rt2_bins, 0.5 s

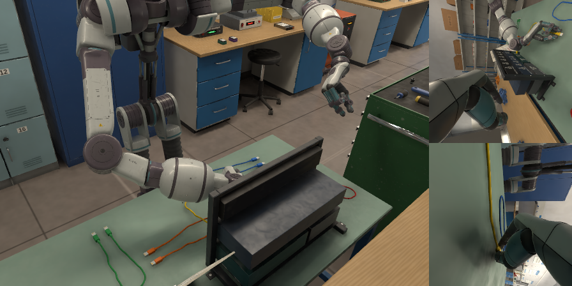R 460 133 776, 1 81 -59, -100 5 6, 0, tips 21 45 153, 24 73 155, 9 55 84. L 665 400 1123, 76 -4 -65, 0 100 -5, 12, tips 22 -35 153, 23 -81 155, 9 -54 93. Base. Camera 1205 -675 1710, -63 54 -57, 63 78 4

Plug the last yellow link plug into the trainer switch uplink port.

0 133 114 165 128 127 100 255 128 122 130 127 134 130 128 129 124 128 128 128 128 128 128 227 128 128 128 128 128 128 128 128 128 128 128 128
